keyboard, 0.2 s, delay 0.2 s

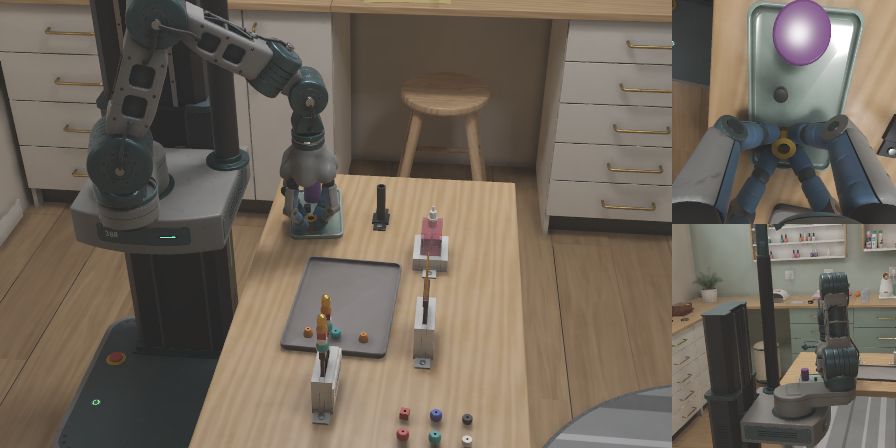R -63 968 1512, 0 100 0, 77 0 -63, 20, tips 0 -20 158, 19 0 157, 0 19 158, -20 0 157. Base. Camera 1791, -1 54 84, 100 2 0

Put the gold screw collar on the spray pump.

> d1 r11 q2 x14
